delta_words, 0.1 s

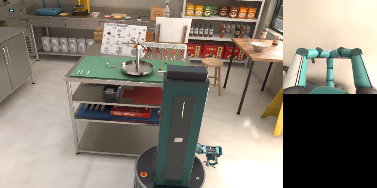R 661 1513 1448, 0 100 0, 22 0 -98, 7, tips 0 -10 134, 8 5 136, -14 8 137. Base. Camera 1558, 2 49 87, 100 -4 0

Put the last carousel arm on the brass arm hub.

R up 19 close 7t500503497i493496494m511494493 B500500500
